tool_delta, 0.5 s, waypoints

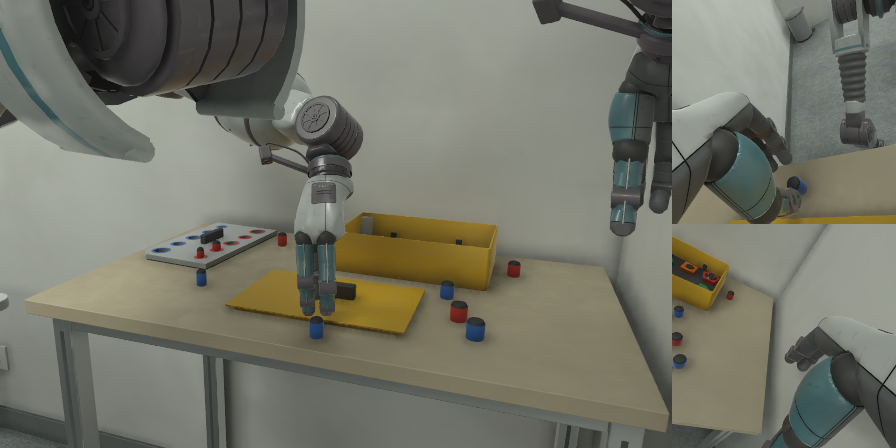R 309 114 544, 0 100 0, 58 0 81, 119, tips 21 -14 152, 30 130 154, 6 130 155. L -25 289 719, 0 100 0, -4 0 100, 32, tips 22 -32 153, 30 -84 154, 5 -85 155. Base. Camera 351, 0 25 97, 100 -2 0

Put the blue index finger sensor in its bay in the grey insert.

R500500500 L500500532500499500501t500500501i500500500m501499500 B500500500
